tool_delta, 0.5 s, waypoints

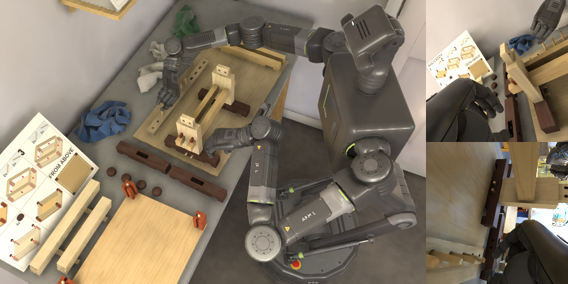R -237 1133 931, -63 68 -37, 51 0 -86, 9, tips 15 29 124, 15 64 126, 6 44 74, -10 40 66, -22 39 59. L -8 1032 660, -19 98 5, 95 20 -24, 26, tips 15 -27 125, 21 -68 126, 4 -67 125, -12 -68 121, -27 -70 109. Base. Camera 1223, -3 83 55, 100 3 0

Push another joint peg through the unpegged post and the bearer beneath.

R517501515500500500501t500500500i500500499m500500500r500500500l500500500 L500500500500500500500t500500500m500500500r500501500l499500500 B500500500
